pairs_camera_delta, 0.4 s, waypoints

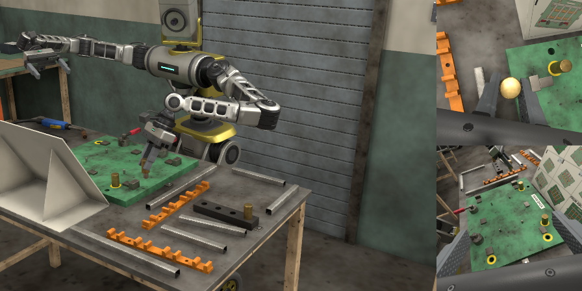R -610 -268 1812, 64 64 -43, -70 25 -67, 110. L -222 57 1494, -43 90 6, -56 -31 77, 24. Base. Camera 726, 2 -93 -36

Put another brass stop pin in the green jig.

R: position x=+0 y=+0 z=+0 rotation rx=-0.1 ry=+0.0 rz=+0.0 | L: position x=-133 y=-34 z=+70 rotation rx=-0.3 ry=+11.8 rz=+4.9 grip=-24 | base forward=+0 left=+0 turn_left=+0.0
